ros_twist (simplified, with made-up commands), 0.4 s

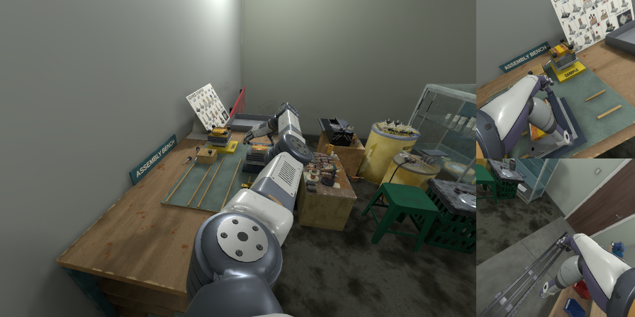R 625 1 271, 0 0 -100, 100 0 0, 96, tips 15 -12 123, 21 106 124, 4 106 125, -13 107 122, -28 104 102. L 267 930 118, 5 29 -95, 92 -39 -7, 96, tips 16 21 119, 21 -112 121, 3 -97 124, -12 -113 118, -28 -110 98. Base. Head 83 31. Camera 61 89 552, 10 85 -52, 99 -12 0

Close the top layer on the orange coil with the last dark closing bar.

right_twist: {linear: {x: 0.000, y: 0.000, z: 0.000}, angular: {x: 0.00, y: 0.00, z: 0.00}}
right_gripper: {position: 0.096}
right_thumb: {thumb_x: 0.000, thumb_y: 0.000, thumb_z: 0.000}
right_index: {index_x: 0.000, index_y: 0.000, index_z: 0.000}
right_middle: {middle_x: 0.000, middle_y: 0.000, middle_z: 0.000}
right_ring: {ring_x: 0.000, ring_y: 0.000, ring_z: 0.000}
right_little: {little_x: 0.000, little_y: 0.000, little_z: 0.000}
left_twist: {linear: {x: 0.001, y: -0.001, z: -0.006}, angular: {x: 0.01, y: 0.00, z: 0.00}}
left_gripper: {position: 0.095}
left_thumb: {thumb_x: 0.000, thumb_y: 0.000, thumb_z: 0.000}
left_index: {index_x: 0.000, index_y: 0.000, index_z: 0.000}
left_middle: {middle_x: 0.000, middle_y: 0.000, middle_z: 0.000}
left_ring: {ring_x: 0.000, ring_y: 0.000, ring_z: 0.000}
left_little: {little_x: 0.000, little_y: 0.000, little_z: 0.000}
cmd_vel: {linear: {x: 0.000, y: 0.000}, angular: {z: 0.000}}
head: {pan: 0.00, tilt: 0.00}
